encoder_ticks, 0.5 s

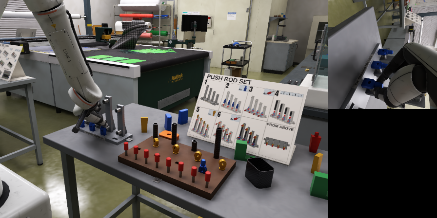R joints -13 27 128 -36 -43 -27, 628 219 44, 72 -2 -70, 3 100 0, 2, tips 22 48 176, 23 79 178, 9 64 89, -15 61 79, -31 59 72. Torso joints 575. Base. Camera -53 -539 462, 79 51 -33, 55 -83 2
1903,2355,3505,1634,1560,1745,2,22,48,176,23,79,178,9,64,89,-15,61,79,-31,59,72,575,0,0,2048

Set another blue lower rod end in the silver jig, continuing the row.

1903,2354,3505,1633,1560,1745,5,22,45,176,23,82,178,9,64,89,-14,61,79,-30,59,72,575,0,0,2048
